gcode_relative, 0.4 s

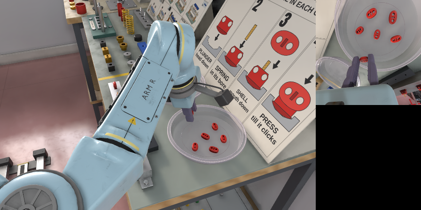R 693 23 42, 28 0 -96, -58 -80 -17, 21. Base. Camera 499 -358 445, 22 72 -66, 95 -31 -2

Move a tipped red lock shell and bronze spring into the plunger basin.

G91 G1 X-29.6 Y25.1 Z13.0 A-3.6 B-13.7 C6.9 S17.2
